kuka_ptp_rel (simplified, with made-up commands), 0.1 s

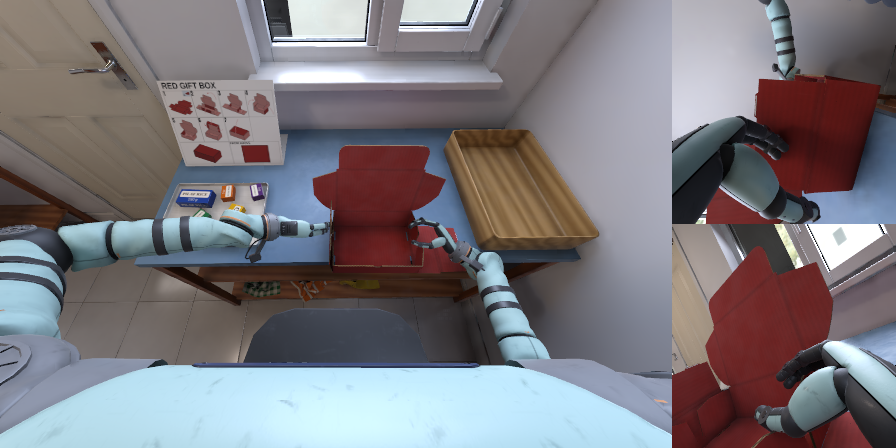R joints 0 22 2 75 146 -76 -17, 392 -224 835, 0 99 -16, 96 4 27, 34, tips 17 19 104, 18 66 105, 5 66 105. L joints 46 58 -77 115 39 -6 -21, 396 62 874, 56 -35 -75, 20 93 -29, 59, tips 13 -4 105, 18 -75 106, 4 -75 105. Torso joints 298. Base. Head 0 56. Camera 98 0 1410, 50 0 -87, 0 -100 0

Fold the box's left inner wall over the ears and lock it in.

R: GRIP(39.9)
L: PTP_REL {A1 -0.15, A2 -0.15, A3 0.18, A4 0.06, A5 -0.03, A6 -0.26, A7 0.06}
L: GRIP(59.6)
